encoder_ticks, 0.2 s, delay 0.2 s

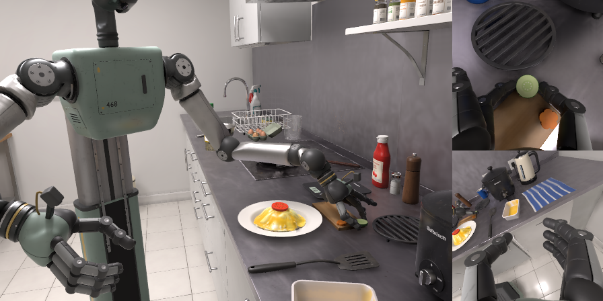R joints 24 55 -8 87 -59 9 153, 662 -344 226, 63 64 -44, 59 -76 -25, 53, tips 0 -36 145, 23 34 147, 0 35 147, -23 35 146. L joints 16 22 6 78 -27 -51 119, 698 430 15, 66 10 -75, 12 -99 -3, 37, tips 0 28 145, 23 -100 132, 0 -27 147, -23 -102 129. Torso joints 873. Base. Camera 1161 -569 531, -70 67 -25, 70 71 -5
2326,2671,1959,3040,1377,2155,3784,53,0,-36,145,23,34,147,0,35,147,-23,35,146,2236,2295,2122,2941,1739,1464,3403,37,0,28,145,23,-100,132,0,-27,147,-23,-102,129,873,0,0,2048

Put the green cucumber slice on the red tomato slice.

2326,2671,1959,3040,1377,2155,3785,53,0,-36,145,23,34,147,0,35,147,-23,35,146,2236,2295,2122,2941,1739,1464,3403,20,0,24,144,23,-100,131,0,-22,147,-23,-99,132,873,0,0,2048
